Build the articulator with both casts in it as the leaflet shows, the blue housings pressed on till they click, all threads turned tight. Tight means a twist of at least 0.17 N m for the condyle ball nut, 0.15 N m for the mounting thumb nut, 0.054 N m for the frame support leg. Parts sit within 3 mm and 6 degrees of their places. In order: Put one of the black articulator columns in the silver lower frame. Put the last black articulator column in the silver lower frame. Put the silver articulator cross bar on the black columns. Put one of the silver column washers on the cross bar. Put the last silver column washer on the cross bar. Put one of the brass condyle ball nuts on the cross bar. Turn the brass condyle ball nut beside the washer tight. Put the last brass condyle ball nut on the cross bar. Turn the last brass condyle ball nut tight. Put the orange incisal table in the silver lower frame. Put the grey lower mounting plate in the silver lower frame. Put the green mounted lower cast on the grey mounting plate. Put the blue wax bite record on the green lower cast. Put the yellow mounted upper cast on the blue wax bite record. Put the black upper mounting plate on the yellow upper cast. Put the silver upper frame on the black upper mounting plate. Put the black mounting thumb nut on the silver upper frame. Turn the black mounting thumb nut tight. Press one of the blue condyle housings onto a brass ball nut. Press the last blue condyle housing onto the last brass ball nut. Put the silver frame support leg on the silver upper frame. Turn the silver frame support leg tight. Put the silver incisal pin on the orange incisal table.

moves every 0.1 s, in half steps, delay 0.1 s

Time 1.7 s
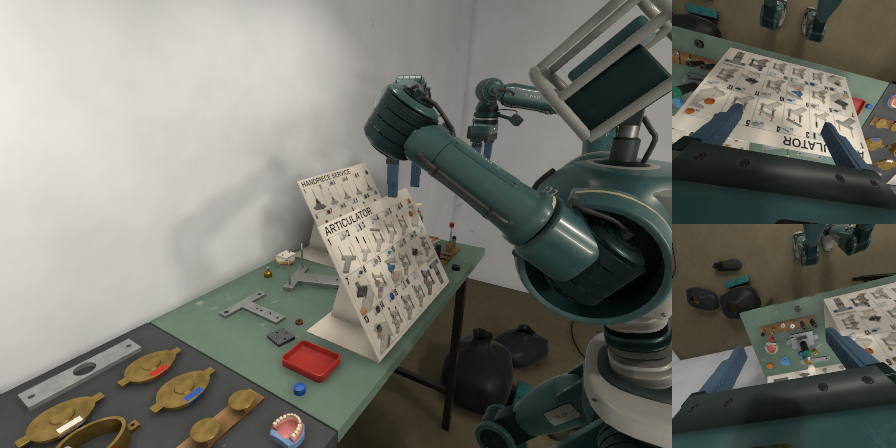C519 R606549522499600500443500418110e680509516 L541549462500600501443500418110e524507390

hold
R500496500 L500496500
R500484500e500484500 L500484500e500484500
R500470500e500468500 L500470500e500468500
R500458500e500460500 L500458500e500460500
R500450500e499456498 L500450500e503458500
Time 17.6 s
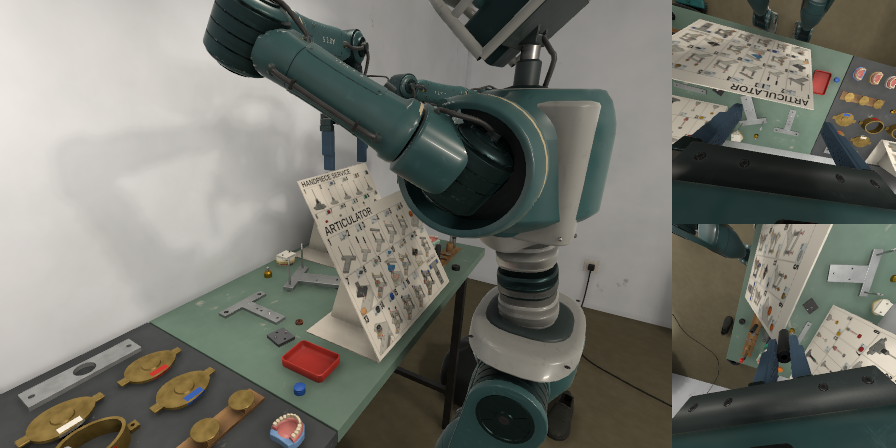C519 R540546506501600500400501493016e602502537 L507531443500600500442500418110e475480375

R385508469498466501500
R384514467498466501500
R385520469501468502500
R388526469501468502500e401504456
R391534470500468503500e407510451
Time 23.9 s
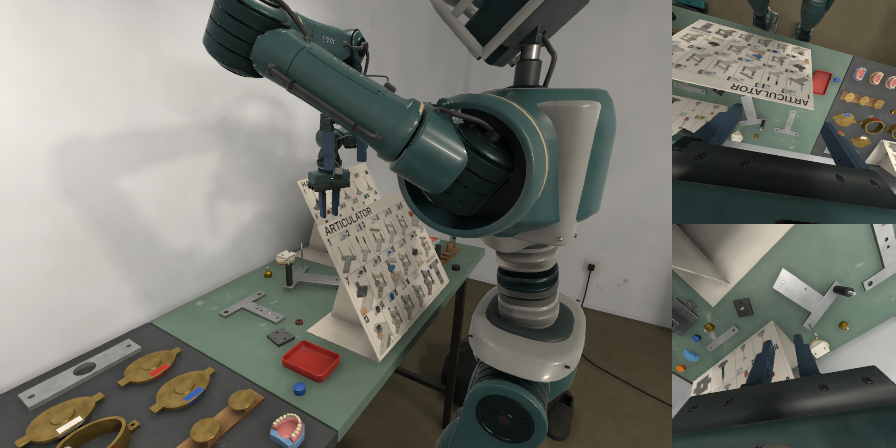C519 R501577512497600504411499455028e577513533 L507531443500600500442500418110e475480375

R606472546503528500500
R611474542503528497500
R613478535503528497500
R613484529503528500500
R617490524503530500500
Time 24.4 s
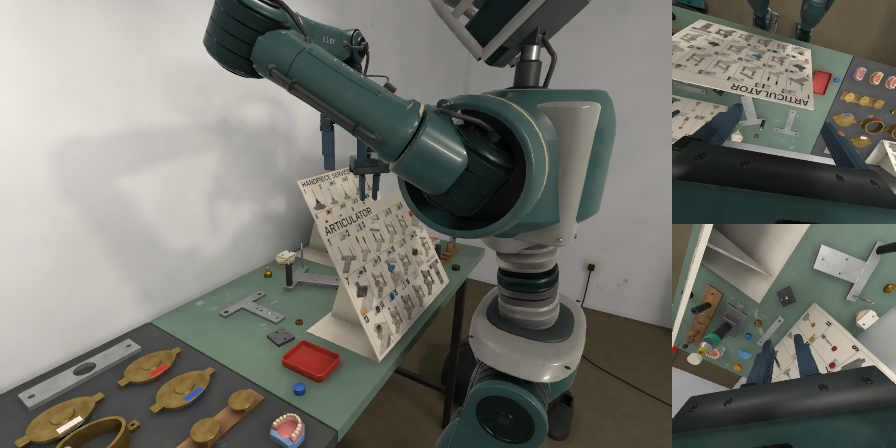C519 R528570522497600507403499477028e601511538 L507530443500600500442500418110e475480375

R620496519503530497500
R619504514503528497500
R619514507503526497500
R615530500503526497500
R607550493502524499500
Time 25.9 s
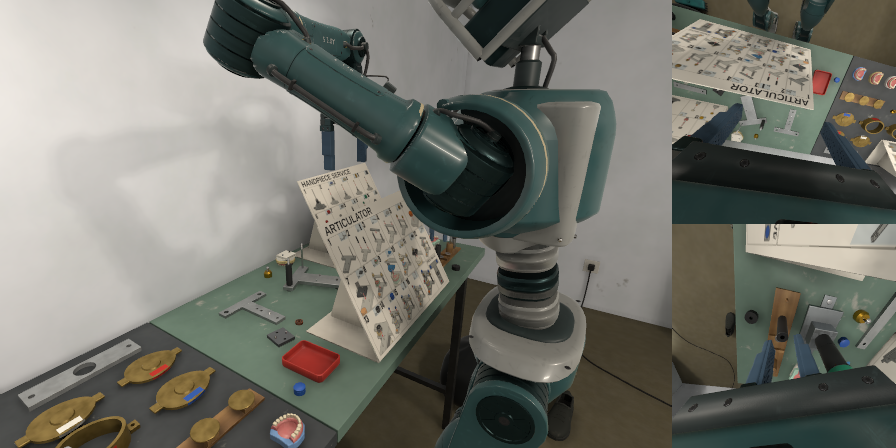C519 R581605523503599512402500519028e648523527 L507530443500600500442500418110e475480375

hold
hold
R500502500496488501500
R500506500490474500500
R500508500487470500500
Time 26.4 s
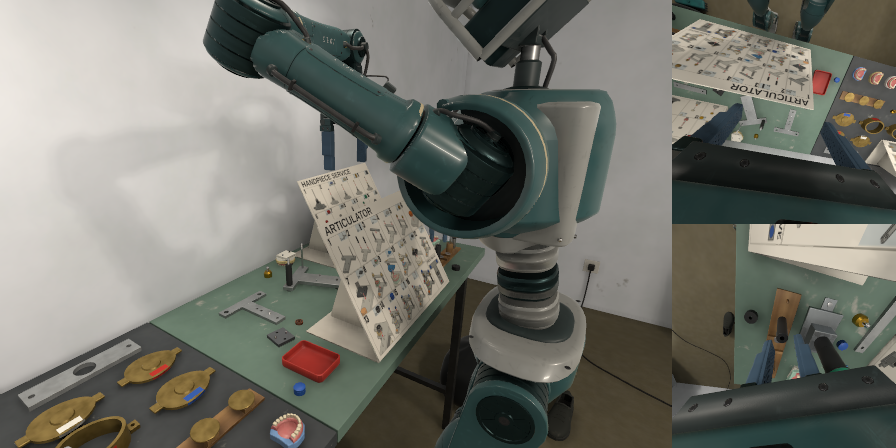C519 R581605523501599510401500512028e649523527 L507530443500600500442500418110e475480375

R502508499487468500500
R502508499489468499500
R502510499490472500500
R500530500493484501500
R500550500497494500500
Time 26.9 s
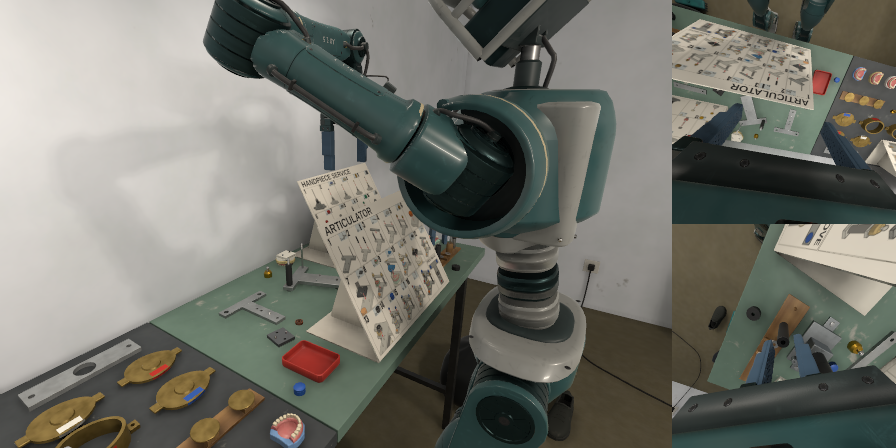C519 R581608523500600500401500484028e650522526 L507530443500600500442500418110e475480375

R500544500
R500524500
R500510500
hold
hold
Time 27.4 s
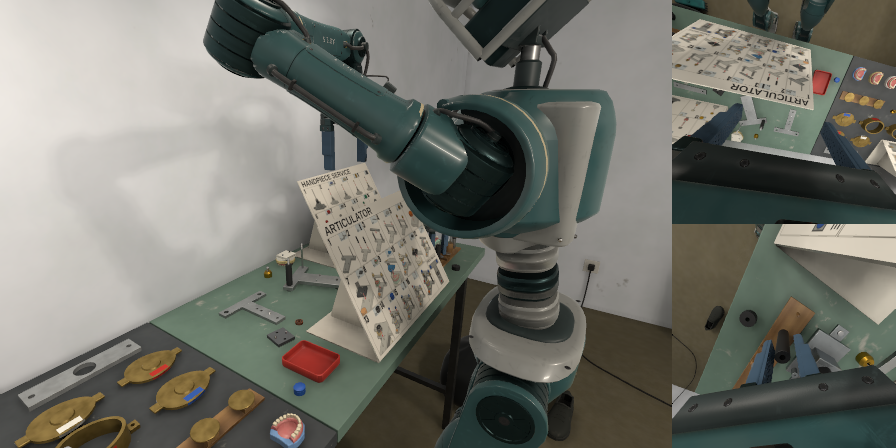C519 R581616523500600500401500483028e646524529 L507530443500600500442500418110e475480375

hold
R500498500500500500497
R500498500500500500496
R500500500
R500500500500500500497
hold
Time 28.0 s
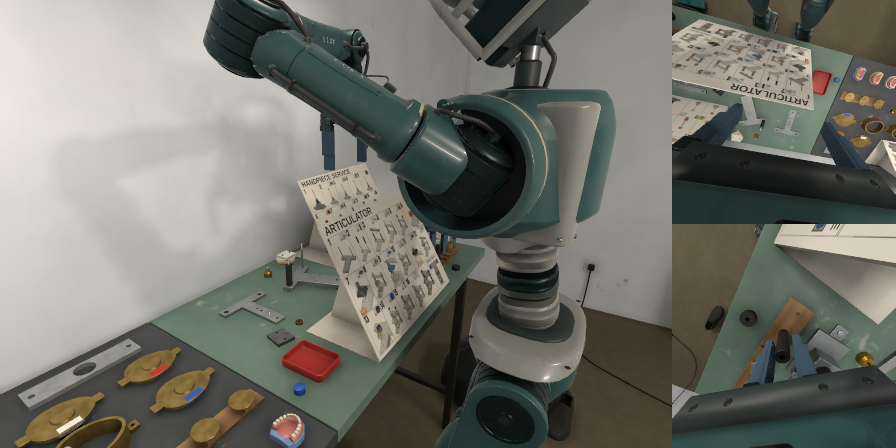C519 R581616523500600500401500483021e646524529 L507530443500600500442500418110e475480375

R500500500500500500497
hold
R500500500500500500497
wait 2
R500496500500500500496
R500488500500500500509
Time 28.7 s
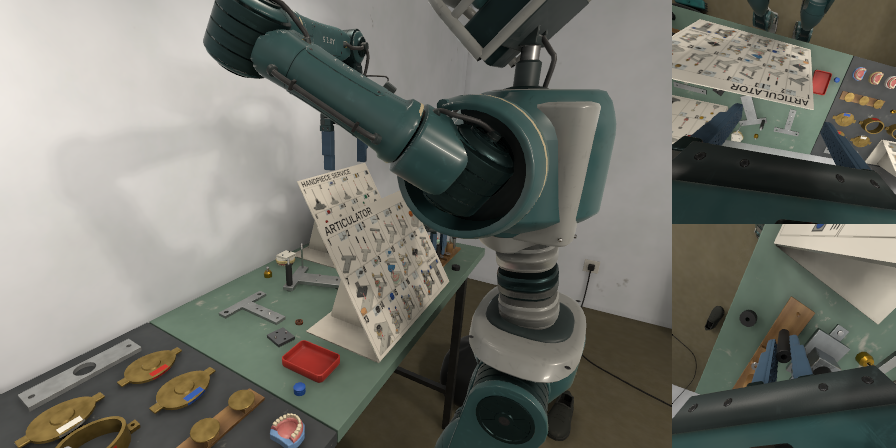C519 R581616523500600500401500483017e646524528 L507530443500600500442500418110e475480375

R500480500
R500478500
R500484500
hold
hold
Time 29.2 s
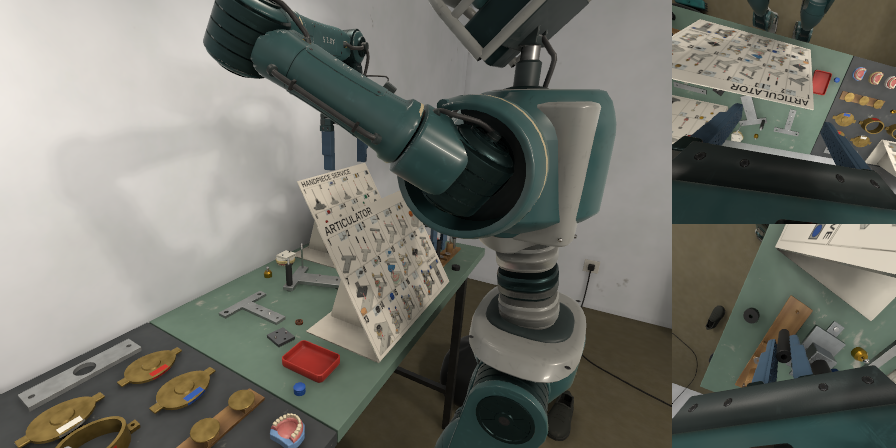C519 R581612523500600500401500483018e648523527 L507530443500600500442500418110e475480375

R500500500
hold
R500488500500500500490
R500470500
R500450500
R502436499
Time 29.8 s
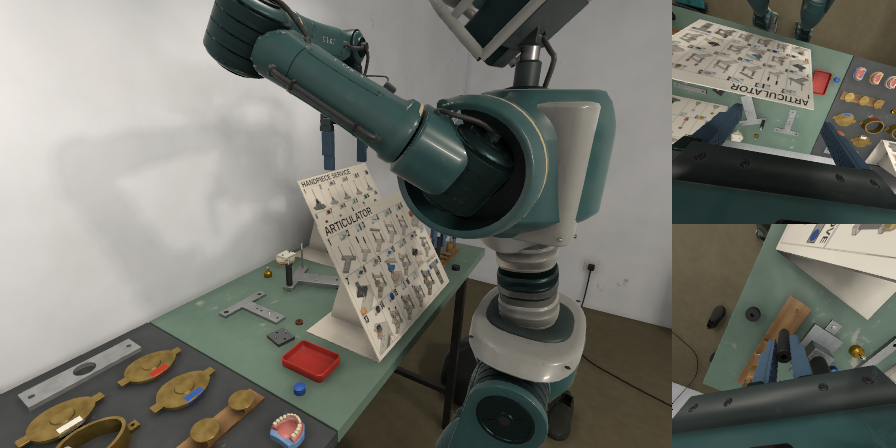C519 R581609523500600500402500483017e649523526 L507530443500600500442500418110e475480375

R500418500
R500398500
R494386502
R482386509
R461394519
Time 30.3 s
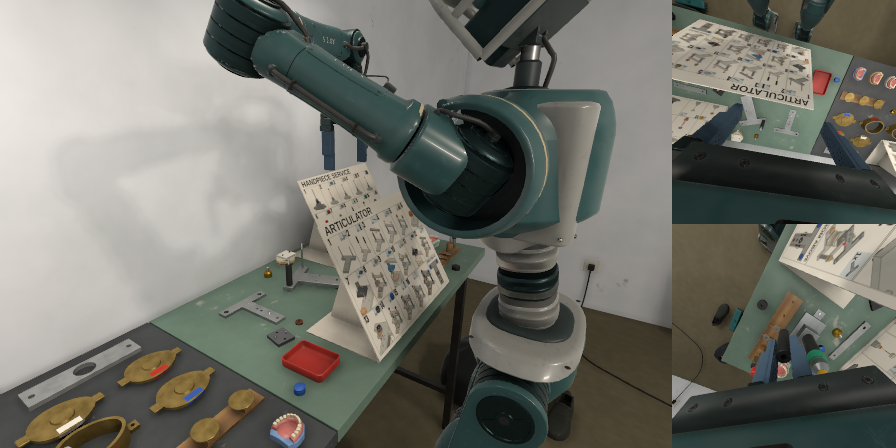C519 R581584523499600500401499483017e655521522 L507530443500600500442500418110e475480375

R433408528500498497500
R410428531
R394446528500498500500e392474548
R388462523501498502500e388470539
R383472517501496502500e384470529
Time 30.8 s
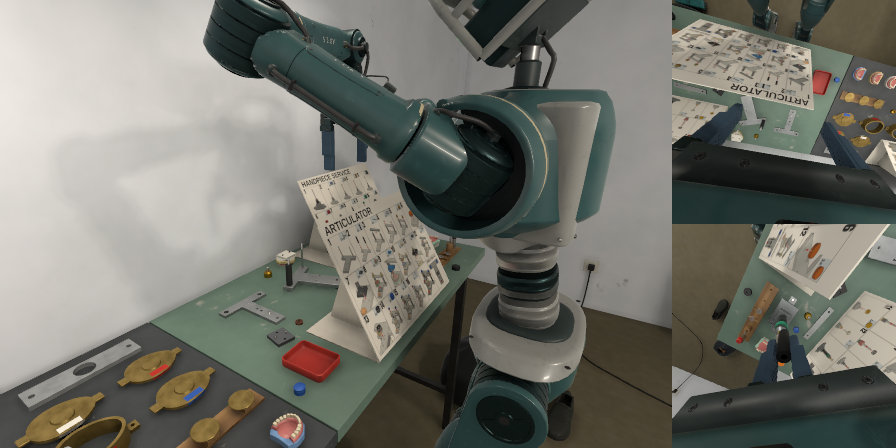C519 R561561531501600499402501481017e635517534 L507531443500600500442500418110e475480375

R379486510e384478519
R377494504501498502500
R378504495501496502500
R378510488
R381518480501498502500
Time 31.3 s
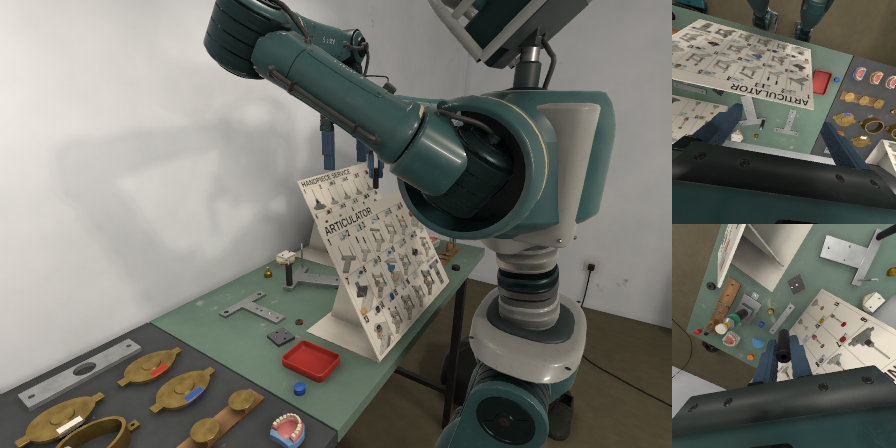C519 R528557533501600499402501478017e602511538 L507530443500600500442500418110e475480375

R383526473501496502500
R387532468
R390540462501498502500
R395550456501496502500
R404558451
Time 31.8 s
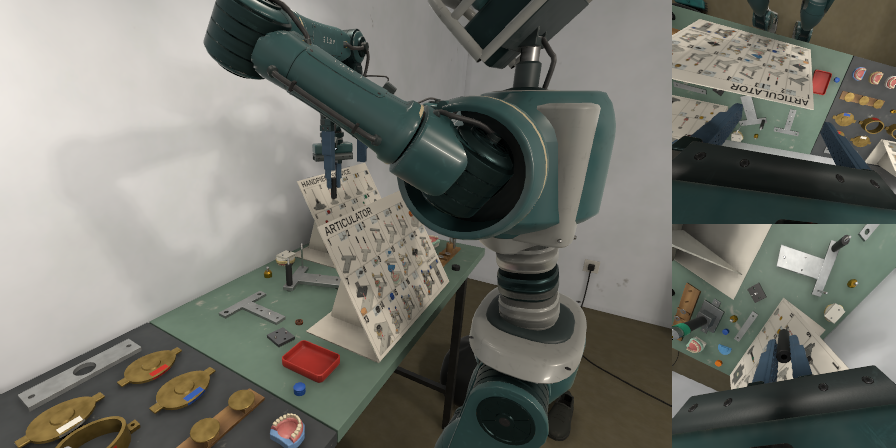C519 R497564526501600500403501476017e570513530 L507530443500600500442500418110e475480375

R416570452500498503500
R431582455500498503500
R452582466
R476564483
R493542495
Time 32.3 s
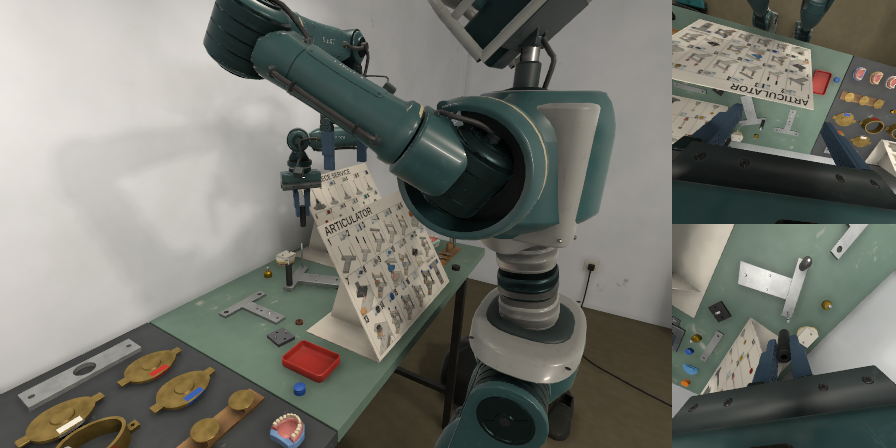C519 R475584514501600500403501474017e549524513 L507531443500600500442500418110e475480375

R500522500
R498510501
hold
hold
hold
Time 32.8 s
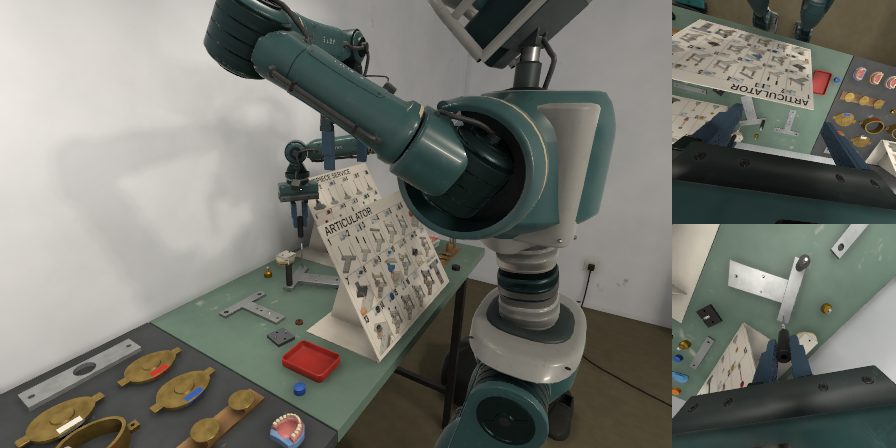C519 R474589513500600500403500474017e549526513 L507530443500600500442500418110e475480375

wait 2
R503512500
R503524500
R501526502
R500518500
R500516500
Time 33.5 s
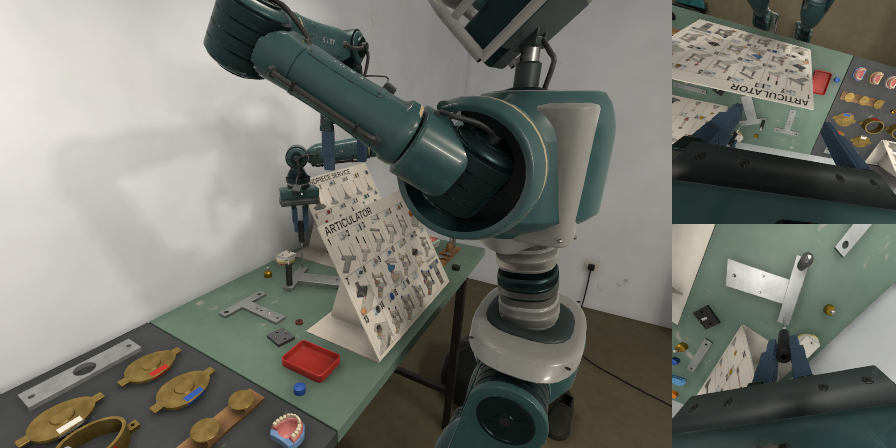C519 R475593514500600500403500474017e549528513 L507530443500600500442500418110e475480375

R500518500
R500512500
hold
hold
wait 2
R500522500
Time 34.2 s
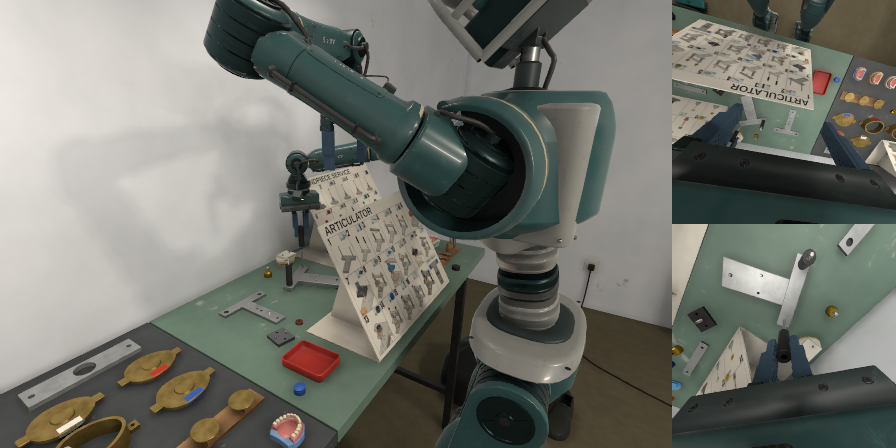C519 R475596514500600500403500474017e549529512 L507530443500600500442500418110e475480375

R500544500
R500554500
R499552498
R499552498
R500550500
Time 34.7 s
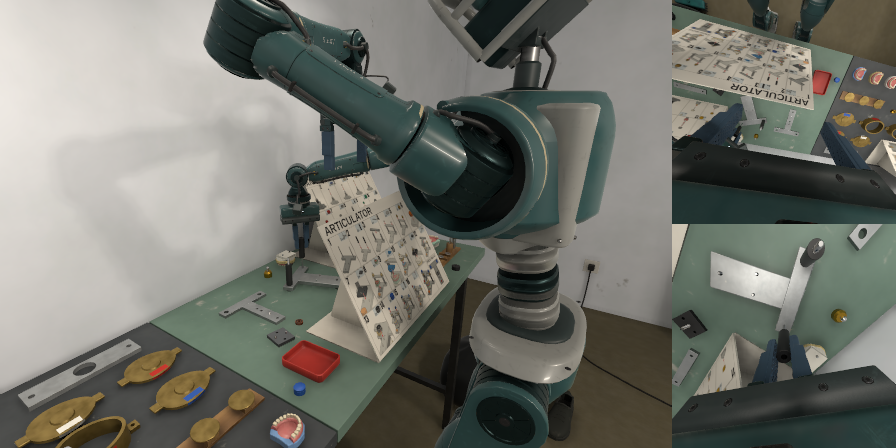C519 R475608514500600500403500474017e547537509 L507530443500600500442500418110e475480375

R499536498
R499520498
hold
hold
hold
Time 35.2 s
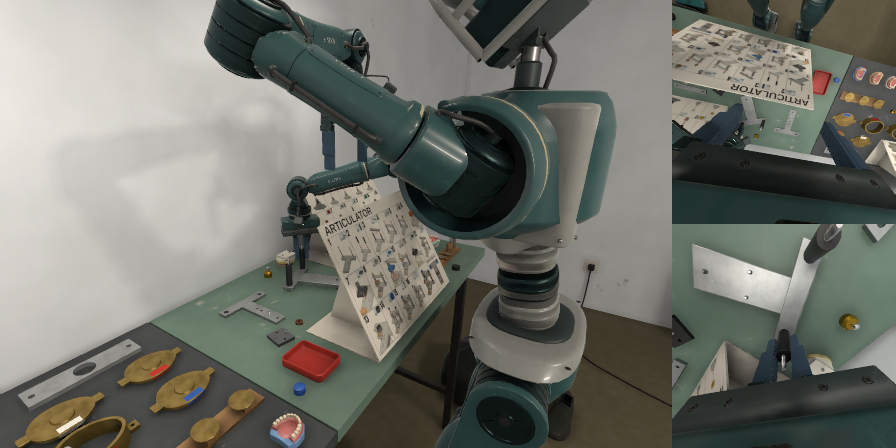C519 R475615514500600500403500474017e546539507 L507530443500600500442500418110e475480375

hold
R499502498500498500511
hold
R500500500500500500500
hold
hold
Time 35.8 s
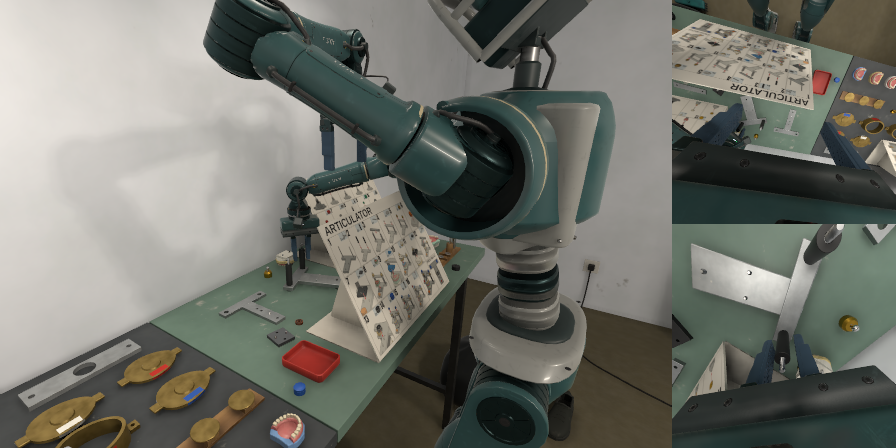C519 R475615513500600500404500473028e546539507 L507531443500600500442500418110e475480375

hold
R500480500
R500460500
R501448502
R504444502500502500507
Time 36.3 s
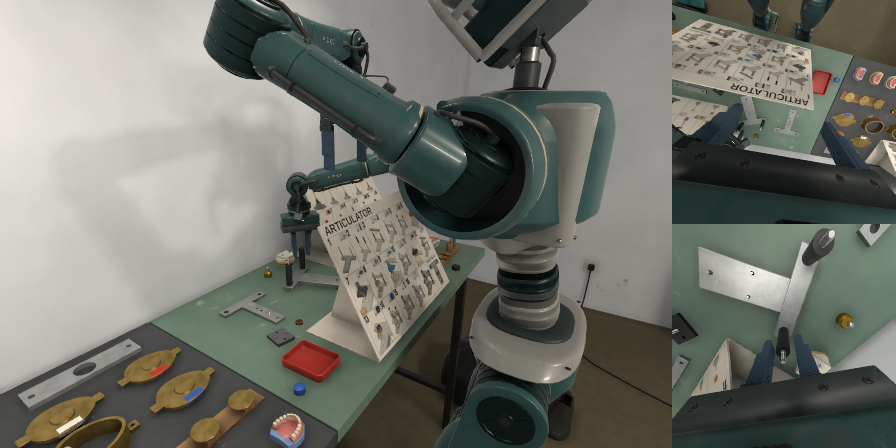C519 R475609514500600500404500473028e548535510 L507530443500600500442500418110e475480375

R513436507500506500500
R531430516500514500500
R560442534500526500500
R584458548500536500500
R597478553499542498500e594476569
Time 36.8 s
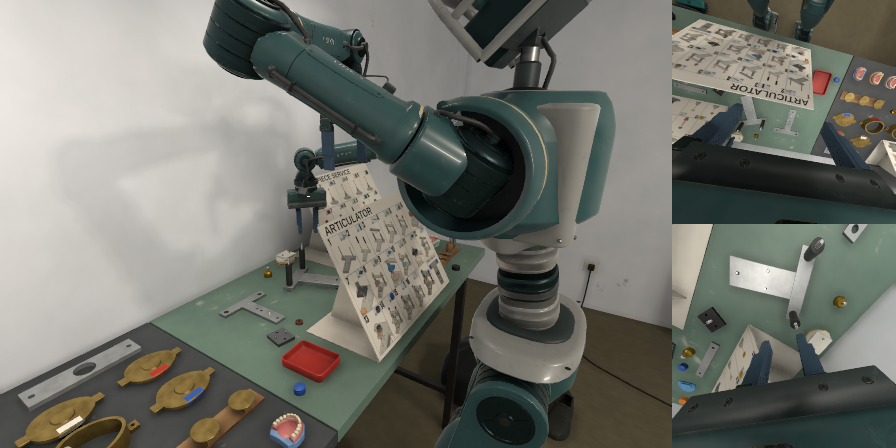C519 R485592519499600501401499488035e562526524 L507530443500600500442500418110e475480375

R599490554499544498500
R599504554499544498500
R599514554500544500500
R599528554500544500500
R595536552499542498500
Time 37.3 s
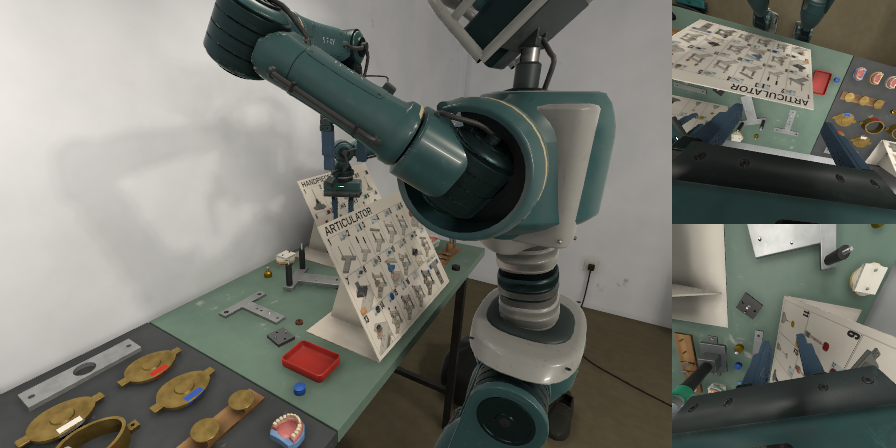C519 R510591532499600500403499525035e583524535 L507530443500600500442500418110e475480375

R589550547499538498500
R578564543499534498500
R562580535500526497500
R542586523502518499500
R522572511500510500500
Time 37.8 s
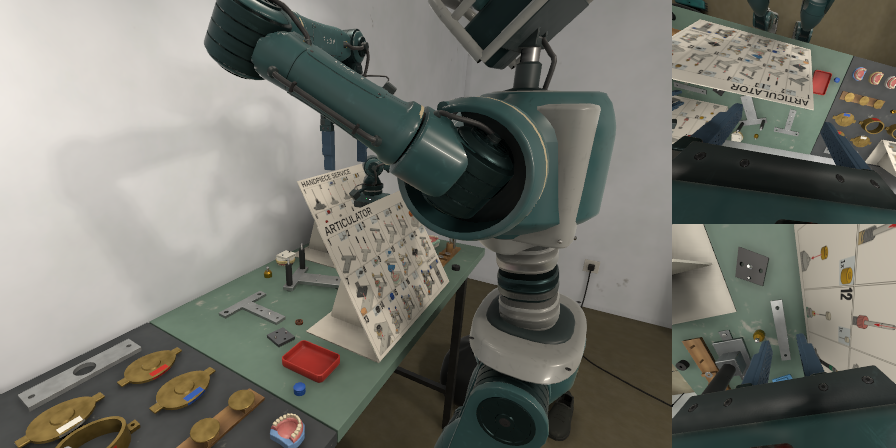C519 R532607544500600500417500556035e603529539 L507530443500600500442500418110e475480375

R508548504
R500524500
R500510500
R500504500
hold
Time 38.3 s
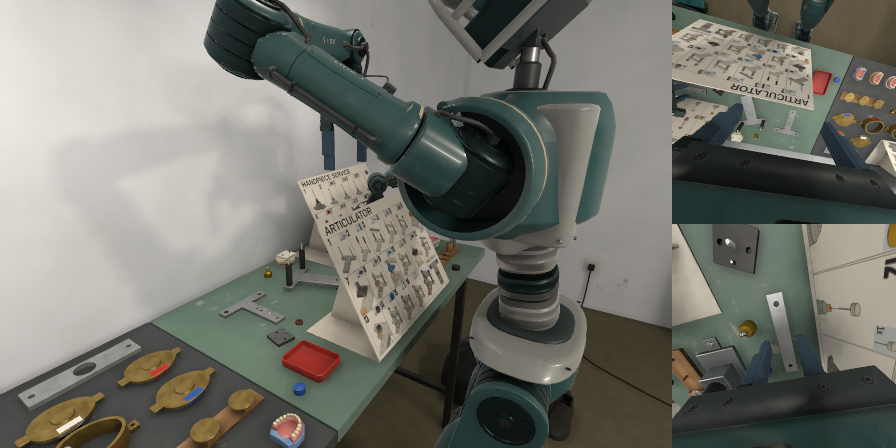C519 R536619545500600500420500560035e603534538 L507530443500600500442500418110e475480375

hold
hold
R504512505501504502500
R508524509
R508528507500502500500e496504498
